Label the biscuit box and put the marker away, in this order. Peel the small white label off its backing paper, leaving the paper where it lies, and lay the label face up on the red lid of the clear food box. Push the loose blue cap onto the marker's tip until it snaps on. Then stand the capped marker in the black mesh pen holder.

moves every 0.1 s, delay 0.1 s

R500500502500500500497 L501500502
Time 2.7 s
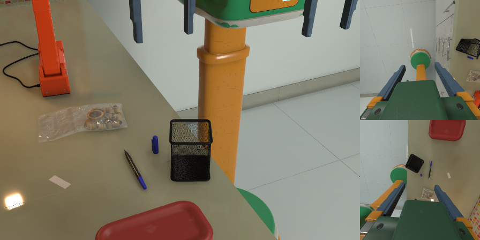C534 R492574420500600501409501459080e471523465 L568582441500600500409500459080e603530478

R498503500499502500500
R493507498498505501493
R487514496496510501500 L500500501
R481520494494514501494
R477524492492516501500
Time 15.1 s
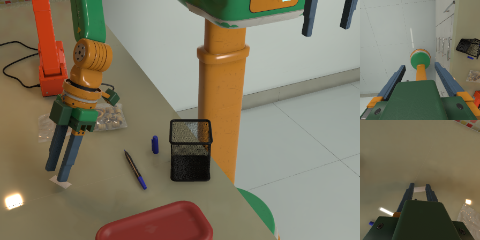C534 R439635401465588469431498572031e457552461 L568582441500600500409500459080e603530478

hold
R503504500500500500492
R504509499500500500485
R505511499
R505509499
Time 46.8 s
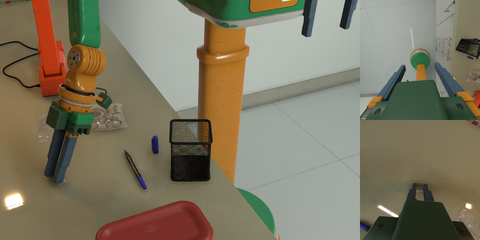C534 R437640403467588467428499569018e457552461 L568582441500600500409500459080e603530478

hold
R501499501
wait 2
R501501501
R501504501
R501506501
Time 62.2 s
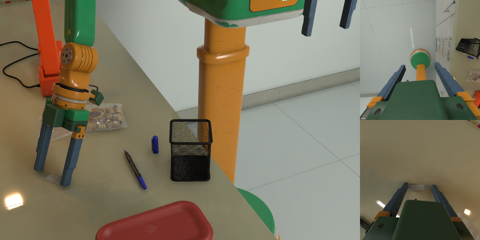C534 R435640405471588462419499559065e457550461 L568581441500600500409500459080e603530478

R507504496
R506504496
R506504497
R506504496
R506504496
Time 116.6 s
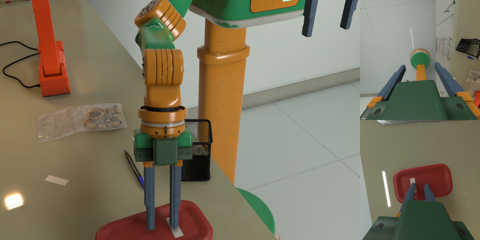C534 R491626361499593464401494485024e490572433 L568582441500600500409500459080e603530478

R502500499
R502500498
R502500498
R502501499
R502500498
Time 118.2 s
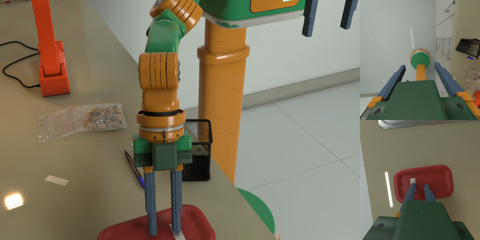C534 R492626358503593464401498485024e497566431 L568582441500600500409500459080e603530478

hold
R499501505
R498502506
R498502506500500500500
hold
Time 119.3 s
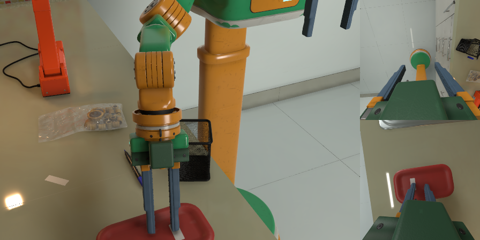C534 R491626359505592462401499485024e490572433 L568582441500600500409500459080e603530478

R499502506496500498500
R499501505497500498500
R500502505497500498500
hold
hold
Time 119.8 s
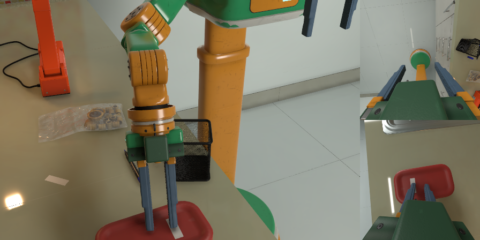C534 R491626360508589455401502485024e482577438 L568581441500600500409500459080e603530478

R501501503
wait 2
R500501502501500500504
R501501503
R502502503500500500504
R503502502
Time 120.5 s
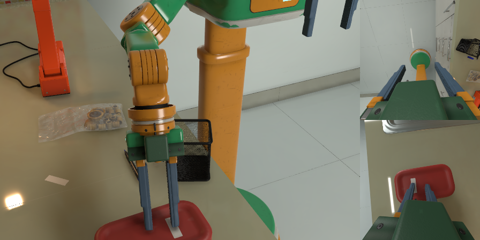C534 R491626361508589456401501485031e482577438 L568581441500600500409500459080e603530478

R503501502
hold
R502502502
hold
hold
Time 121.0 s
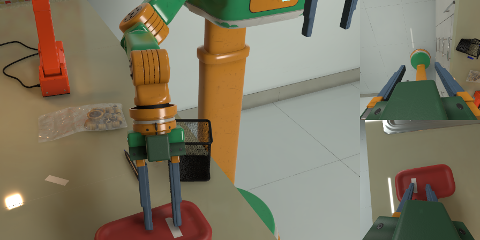C534 R491626361508589456401501485031e482577438 L568581441500600500409500459080e603530478

hold
R500492503
R499486506501499500500
R497486517503496501500
R494492530505493501500
R489499543507491502500
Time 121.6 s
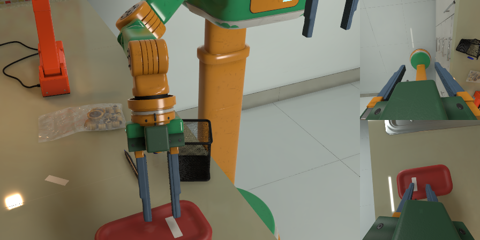C534 R491621365509591459402501481031e477576441 L568582441500600500409500459080e603530478

R487504551508489502500
R486511554508490502500
R485516553507492502500
R486519552507493502500
R488520550507493501500e485441520
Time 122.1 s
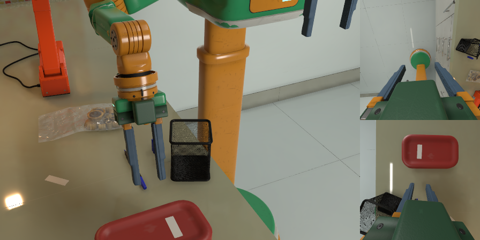C534 R484626389510595470406499466031e459564457 L568582441500600500409500459080e603530478

R490521544506495500500e496454511
R490520535504497500500e499475508
R494519524503498500500
R498517514
R500511507
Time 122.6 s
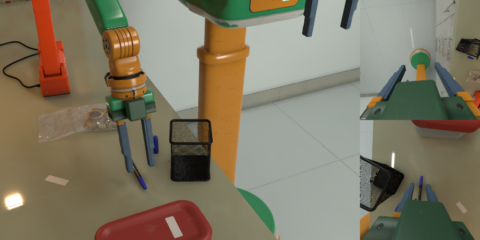C534 R479636406511597476408500460031e458551460 L568582441500600500409500459080e603530478

R500503503
hold
hold
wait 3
R500500500
hold
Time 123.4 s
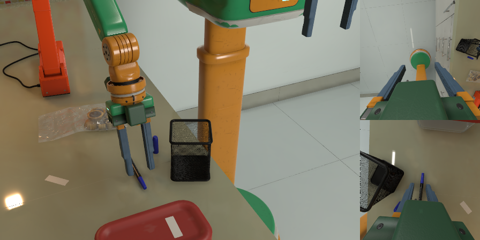C534 R479638407511597477408501460031e458552460 L568582441500600500409500459080e603530478

hold
hold
R500501501
R499503500
R499504500499500500500
R498504500
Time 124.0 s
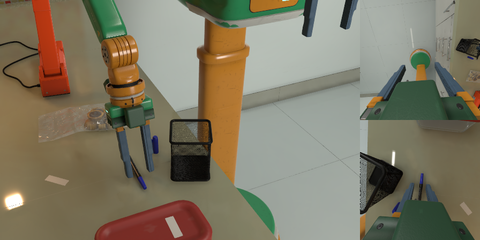C534 R478639406511597477409501460031e458553460 L568582441500600500409500459080e603530478

R498505501
R498504501
R500503501
R501503501
R500503502
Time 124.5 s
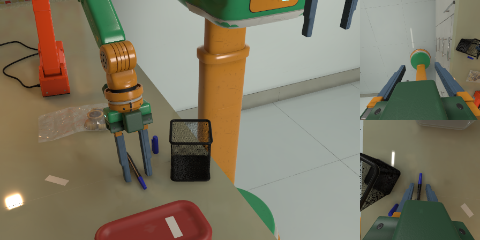C534 R478641406511597476409500460031e457554460 L568581441500600500409500459080e603530478

R500499501
hold
hold
R501500502
hold
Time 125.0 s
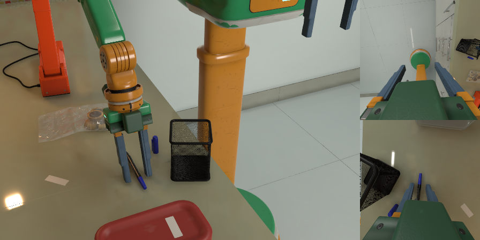C534 R477641406511597476408500460031e458554460 L568582441501600500409500459080e603530478

hold
R500499502
R500499502500501500468
hold
R501499501
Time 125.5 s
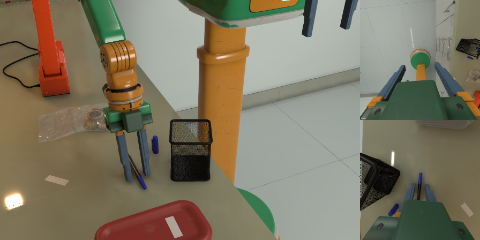C534 R477641406510597476408500461009e458554460 L568582441500600500409500459080e603530478

hold
hold
hold
R501490501 L497502499498499503500
R501480499 L493504496496498506494
R503472497 L489507492494497510500
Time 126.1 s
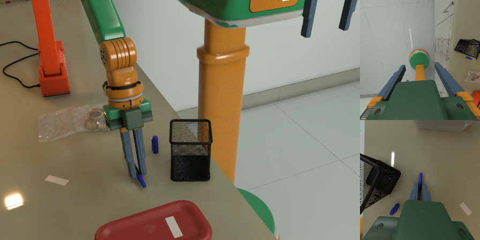C534 R478637406510597476408500460009e458551460 L566582440496600498409496458077e605530478

R506468494 L486510488493496514494
R513466488501498501500 L484511486492495516500
R520466482503496502500 L483510486491495516495
R520471480503496502500e506564481 L485508488492495514500
R517477482502499502500 L488506490493496511500
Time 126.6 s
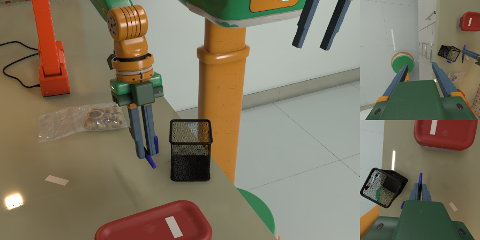C534 R485620399510598481410500456009e458561457 L558588433472595483418468453066e613536478

R519480484502499502500 L489505492494497510496
R526480486503497503500 L487507491493497512500
R534479486503496503500e537504465 L486509488492495515496
R538482488502496503500e534494470 L485509486491495516500
R539486492502496502500e531490476 L484508486491495516496
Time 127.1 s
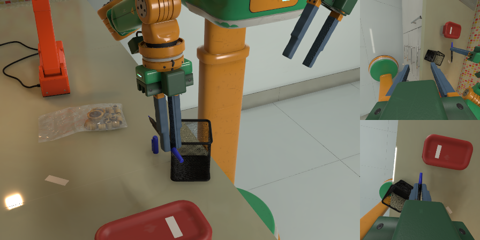C534 R498611391506599487412499452009e475572441 L551592426453583469431444453058e618542479

R539491496503496501500e529490481 L483508486491495516500
R539494498503496501500e528488484 L483508486491495516496
R540496499502496502500e527487487 L484508486491494517500
R540496499502496501500e529486488 L485508485491494517496
R534496499502497501500e530489490 L485508486490495516500
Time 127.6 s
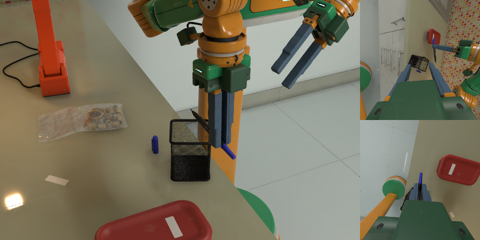C534 R519607389503600493416499446009e490566432 L542596418436560453456420458046e621551477

R526497500502498500500e525491493 L485508487490495516496
R516499501501499500500 L484508487491495516500
L485508486491494516496
L486508486491494516500
L488508486491494516496
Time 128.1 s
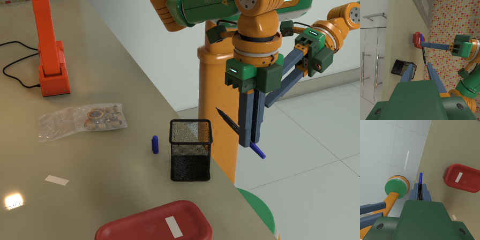C534 R526607388503600495417500444009e497563431 L533600411426532440484406469038e618576477

L489509487491494516500
L489509488491494515500
L492508490493495512500
L495506494495496508500
L497503497497498505500
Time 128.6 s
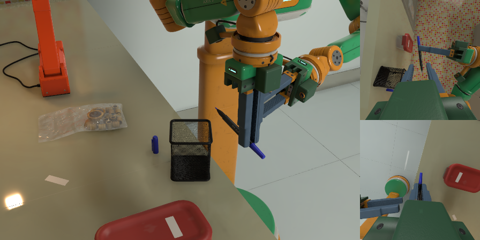C534 R526607388503600495417500444009e497563431 L527603405427506432510402482034e607596483

L499501500499499502500
hold
L501500501
hold
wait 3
L501499502
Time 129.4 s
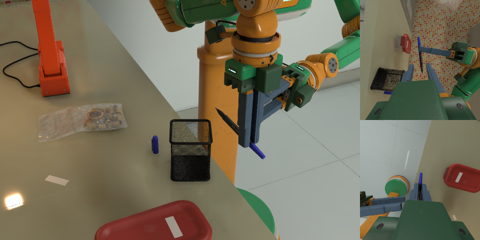C534 R526607388503600495417500444009e497563431 L526604404428504431511402483034e605597484

L501499503
L501499503
hold
hold
L494499496
L487499491
